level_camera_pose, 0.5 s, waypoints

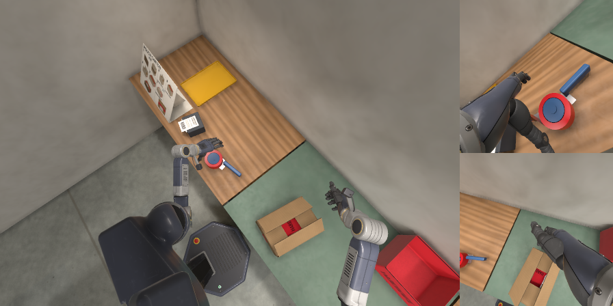R 316 856 101, -59 80 15, 72 43 54, 0, tips 64 96 79, 24 81 104, 4 85 111, -13 78 106, -32 69 92. L -159 1125 396, 3 100 2, -82 4 -57, 96, tips 15 36 107, 21 -129 107, 4 -130 109, -12 -130 106, -30 -122 87. Base. Camera 1266, -4 94 33, 100 4 0
R579714275441580515572543554000t500500500i500500500m500500500r500500500l500500500 L460781349503600502418504443096t500500500i500500500m500500500r500500500l500500500 B500500500

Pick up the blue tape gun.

R579714275442580515573542554000m500501501 L461794349503600502418504443096t500491506i500506504m500505503r500502502l500499500
